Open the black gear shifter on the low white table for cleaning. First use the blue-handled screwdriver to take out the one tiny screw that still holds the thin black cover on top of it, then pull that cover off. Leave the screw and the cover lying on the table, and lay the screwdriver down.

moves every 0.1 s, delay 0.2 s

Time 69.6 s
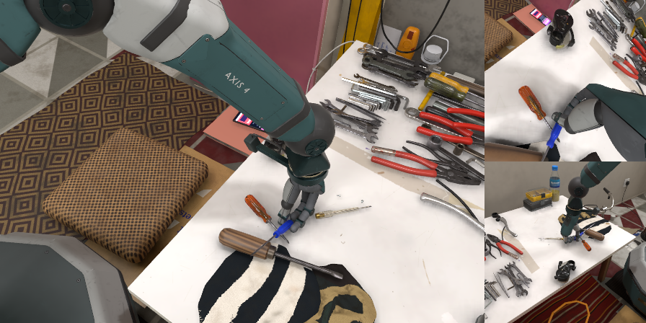C549 R522669357470585457559553561000t530547621i518560607m504548622e462547346

Rt495502500
hold
hold
R501483503499493500500
R502469507498485500500
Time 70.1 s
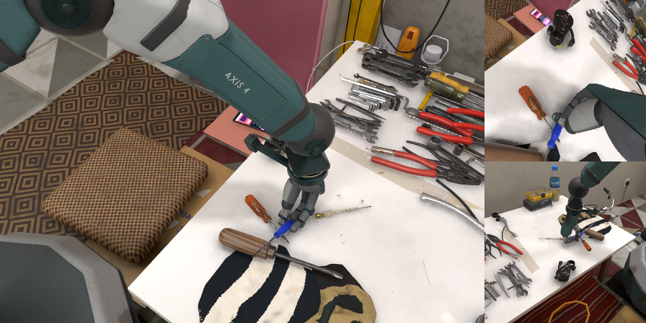C549 R522668357470585457559553561000t529547621i518560607m504548622e462547346

R501472513497475501500
R500487517496467503500
R499495519496463504500
R499496519497463504500
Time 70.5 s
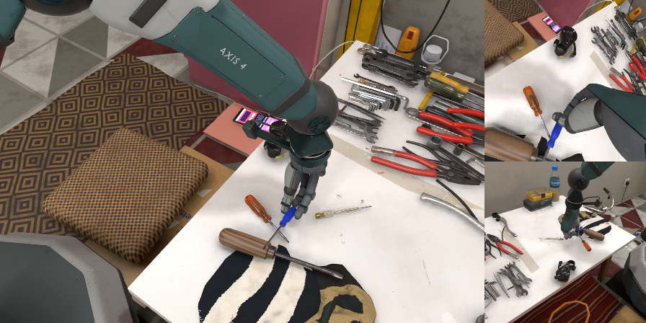C549 R523660359479584450545554571000t529547621i518560607m504549622e459542348

R499498519497463504500
R499498518497462505500
R499499517498462505500
R500499516498463505500
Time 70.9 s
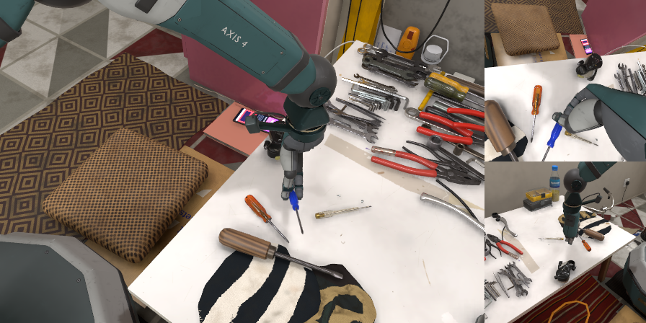C549 R524658367505580441500559581000t529547621i518560607m504549622e458544353

R502500515499463506500
R504500515499463507500
R505501515500463507500
R506502515501463507500
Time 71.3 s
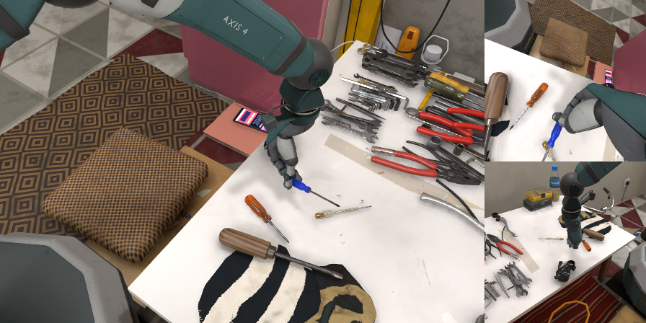C549 R525657374530580449454559566000t529547621i518560607m504549622e458547358

R507503514501463508500
R508504514502463509500
R507506513503463510500
R507508511504464510500
